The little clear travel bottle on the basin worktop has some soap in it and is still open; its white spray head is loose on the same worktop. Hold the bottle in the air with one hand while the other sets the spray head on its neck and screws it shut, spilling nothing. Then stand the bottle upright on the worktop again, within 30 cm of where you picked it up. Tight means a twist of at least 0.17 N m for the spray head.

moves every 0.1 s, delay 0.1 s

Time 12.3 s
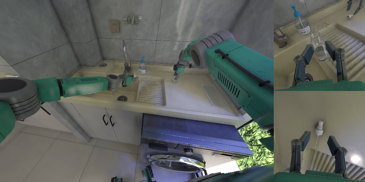C543 R582617417504597525486525404044e559530327 L492599389558534574579500439031e405551291

R501509501499499500500
R502514502
R502516503499499501500
R500514502
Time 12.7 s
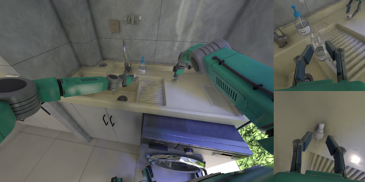C543 R583623419504597524486524404036e562536327 L492599389558534574579500439031e405551291

R500510500
R499505498
R499501497
hold
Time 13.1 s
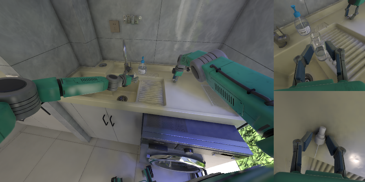C543 R583627420503597523487523404036e565545328 L492599389558534574579500439031e405551291

hold
hold
R499499496500500500464
hold
hold
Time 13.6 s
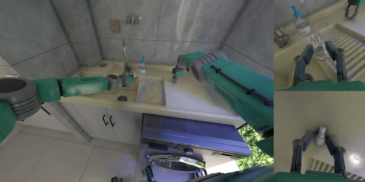C543 R583627420503597523487523404036e566546328 L492599389558534574579500439031e405551291

hold
hold
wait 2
R499497495
hold
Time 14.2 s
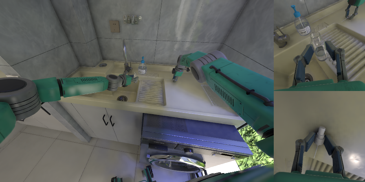C543 R583628420503597523487523404023e566546328 L492599389558534574579500439031e405551291

hold
hold
hold
R499495495
R499490495
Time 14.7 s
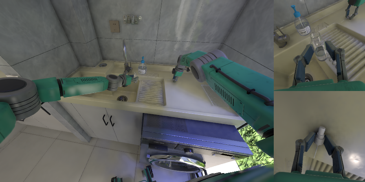C543 R583628420503597523487523404023e565545328 L492599389558534574579500439031e405551291

R499482494
R498475493
R498473493
R499479494
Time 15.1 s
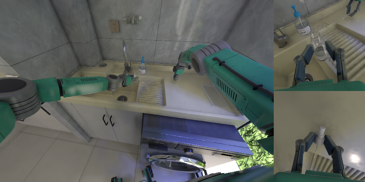C543 R583621418503597523487524404023e563538327 L492599389558534574579500439031e404551291

R499487496
R499494497
hold
hold
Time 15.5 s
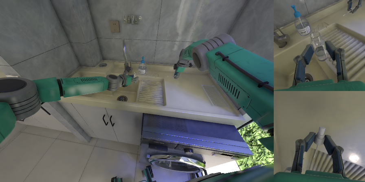C543 R583617418503597523487523404023e562533327 L492599389558534574579500439031e405551291

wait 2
R499497497
R499496496
R498495495
hold
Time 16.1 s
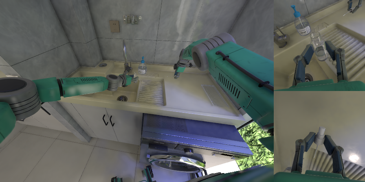C543 R583616417503597523487523404023e561532327 L492599389558534574579500439031e405551291

R499497497
hold
hold
R495494495501497499500 L498498494
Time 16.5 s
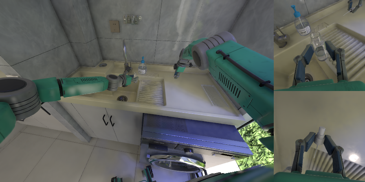C543 R583616417503597523487523404023e561531327 L492599389558534574579500439031e405551291

R489489491501492499500 L495498488
R480480486500484499500e486480495 L491497481500501500500
R473474481500477498500e484471492 L489498476
R468470478500473498500 L489498474
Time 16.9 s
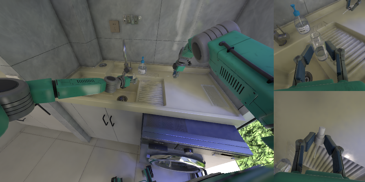C543 R577611414500597524503524403023e557524325 L489599384558534574579500438031e400550290

R466469477500471498500 L489499473500502500500
R466469478501471498500 L489499474
R466471477502471499500 L490499474
R466473477502471499500 L490499474500501500500
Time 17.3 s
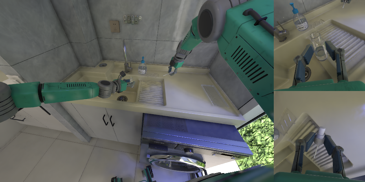C543 R563599405493597525543525414023e552506319 L485599374559534573578500437031e390550286

R465473477502470500500 L490499474
R464474477503470500500 L489499474500502500500
R464475476504471501500 L490499475
R464476476505471502500 L490499475
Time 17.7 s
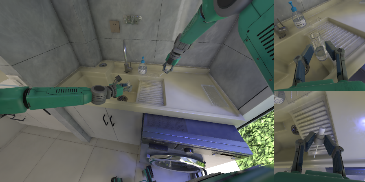C543 R548589396483596524576528441023e552491312 L481599363560534572577500436031e381550282

R464477477506471502500 L490499475500501500500
R464479477507472503500 L492499480
R463479477507472503500 L494499487
R464480476508472504500 L497499493
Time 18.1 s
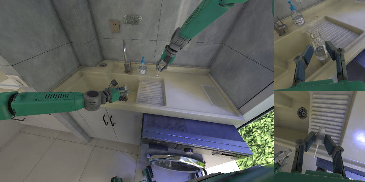C543 R533580387470593523592535480023e557481305 L477599355561534571576500435031e375551278

R464482477509472505500
R465484477510473506500e521496497
R465485477511474507500e523499499
R465486477513475508500e528504503
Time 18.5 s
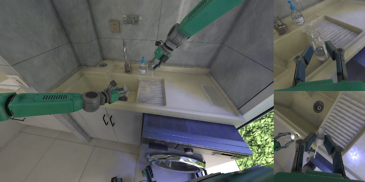C543 R518573378455587521589540523023e565476301 L477600354561534571576500435031e373551277

R466486477513475509500e531509506
R467488478514476510500e533515510
R468491479515477512500e534522514
R469492480515478513500e535530518
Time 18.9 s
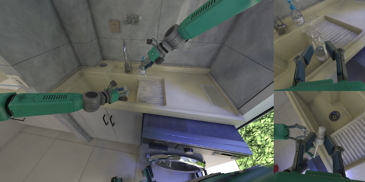C543 R503568369438576519568541560023e578478302 L477600354561534571576500435031e373551278

R470494480516479514500e535538521
R472495481516481515500
R475496483517482517500
R477498484517484519500
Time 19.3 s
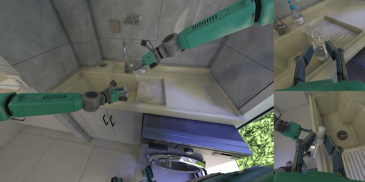C543 R490566361419558513538534586023e592491308 L477600354561535571576500435031e373551278

R480500486517486520500
R483502488516487522500
R487502490516489523500
R491504493515491523500
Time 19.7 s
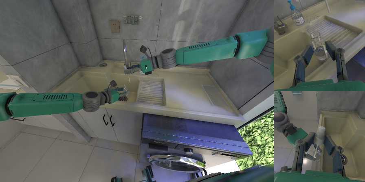C543 R481566356405530506511517598023e605520316 L477600354561535571576500435031e373551278

R493505494513492522500
R495505496509495517500
R497503497505497511500
R498501497502498506500 L499498498
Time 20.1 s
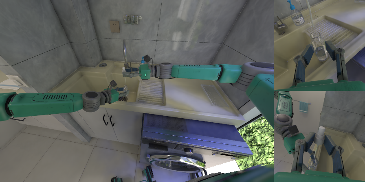C543 R479568355400503499499501600023e608551317 L477600354561535571576500435031e373551277

hold
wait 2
R499499498
hold
R499499499
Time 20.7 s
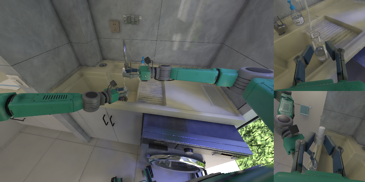C543 R479568354400500498498500600023e607556316 L477600354561535571576500435031e373551277

R499500499
hold
hold
hold
R500501498
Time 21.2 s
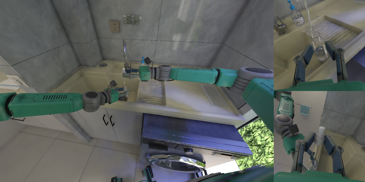C543 R479569355400500498498500600023e607556316 L477600354561535571576500435031e373551277

R501504499
R502512499
R501519499
R498525498
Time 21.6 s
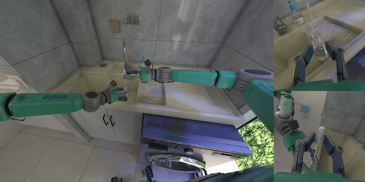C543 R480573355400500498498500600023e608557316 L477600354561535571576500435031e373551277

R496527498
R497523498
R498518498
R499512498
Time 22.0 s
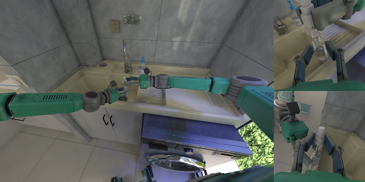C543 R479583355400499498498500600023e606565315 L477600354561535571576500435031e373551277

R499508498
hold
R499500499
hold
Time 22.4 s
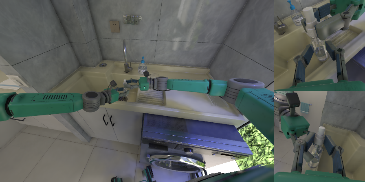C543 R479587355400500498498500600023e605567315 L477600354561535571576500435031e373551277

hold
hold
hold
R500498499
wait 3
R499499499
R498500499
hold
R499500498
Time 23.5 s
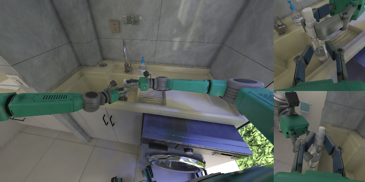C543 R479587355400500498498500600023e605567315 L477600354561535571576500435031e373551277

R499502498
R499504498
R499505499
R500504499
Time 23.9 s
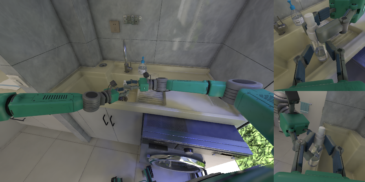C543 R479589355400500498498500600023e604568315 L477600354561535571576500435031e373551277

R500502498
hold
hold
R499499499500500500513
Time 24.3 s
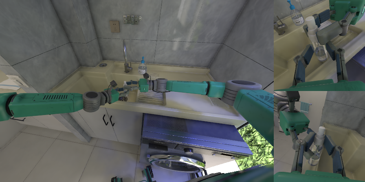C543 R479590355400499498498500600023e604569314 L477600354561535571576500435031e373551278

hold
hold
hold
hold
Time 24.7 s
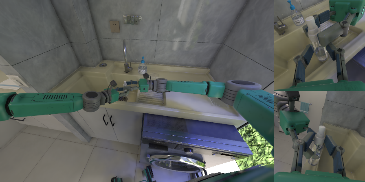C543 R479590355400499498498501600035e604569314 L477599354561535571576500435031e373551278

hold
R499498498500500499500
R499498498501500494500
R499498498501500488500
R498497498501499480500
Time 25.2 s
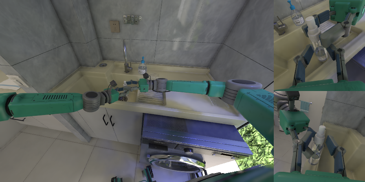C543 R479591355400503498498500600036e604567315 L477600354561535571576500435031e373551277

R498497498501498475500
R498496499502497472500
R499497499502496470500
R499497499503494469500
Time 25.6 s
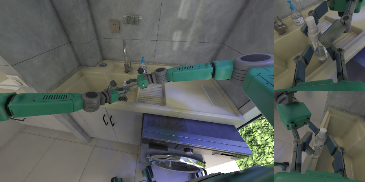C543 R478590354406534496495500600036e600541321 L477600354561535571576500435031e373551277

R499497499504491468500
R498497500505487469500
R498496500507483470500
R498497498508480473500
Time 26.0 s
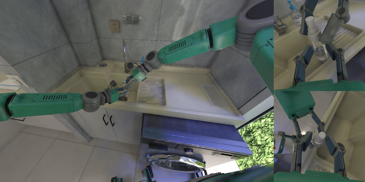C543 R478590355431571488483500599036e578508321 L477600354561534571576500435031e373551277

R497497497509477476500
R497498497509474479500
R498499497510472482500
R498499497510471486500
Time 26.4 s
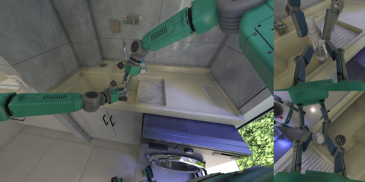C543 R478589356465592482452499588036e556499317 L477600354561534571576500435031e374551278

R499499497510470489500
R499499497510469491500
R500498498510468493500
R500498498510468495500
